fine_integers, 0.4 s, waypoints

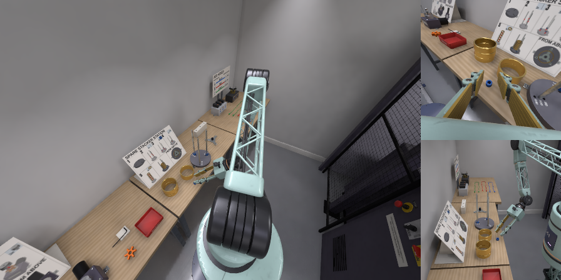R 396 -264 74, 67 49 -56, 59 -81 0, 46. Camera 24 141 987, 39 -60 -70, -84 -54 0
39613,-26382,7433,-24167,-7906,-12912,4556

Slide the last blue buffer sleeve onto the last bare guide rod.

39680,-26329,7335,-24160,-7897,-12918,4890
